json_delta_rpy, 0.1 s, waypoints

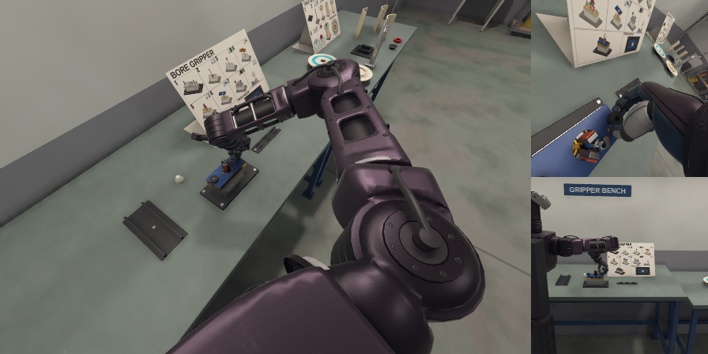R 517 -227 102, -6 8 -100, 59 -80 -10, 20, tips 12 21 104, 20 53 105, 6 54 105, -8 33 49, -18 33 44. Base. Camera 109 -45 620, 45 -33 -83, -60 -80 0

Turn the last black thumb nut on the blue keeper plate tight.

{"arm": {"position": {"x": -0.4, "y": -0.5, "z": 0.3}, "rotation": {"roll": -0.1, "pitch": 0.2, "yaw": 0.1}, "grip": 0.07, "thumb": {"thumb_x": 2.7, "thumb_y": 14.1, "thumb_z": -4.0}, "index": {"index_x": -0.7, "index_y": -7.4, "index_z": -2.1}, "middle": {"middle_x": -0.4, "middle_y": -7.5, "middle_z": -2.9}, "ring": {"ring_x": -0.1, "ring_y": 0.1, "ring_z": -0.1}, "little": {"little_x": 0.0, "little_y": 1.0, "little_z": -0.8}}, "base": {"forward": 0.0, "left": 0.6, "turn_left": 0.0}}
